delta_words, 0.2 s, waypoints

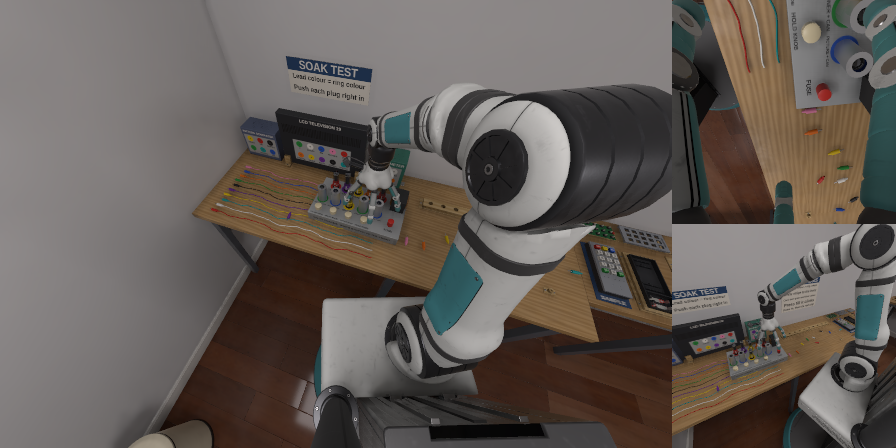R 121 583 484, 1 100 1, 99 -1 15, 158, tips 0 -90 147, 86 -28 147, 53 73 147, -53 73 147, -86 -28 147. Base. Camera 857, 0 84 55, 100 0 0

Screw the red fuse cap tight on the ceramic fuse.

R left 11 up 5 near 4 tipnear 1 ccw 9 close 1t500501500i500500500m500500500r500500500l500500500 B500500500
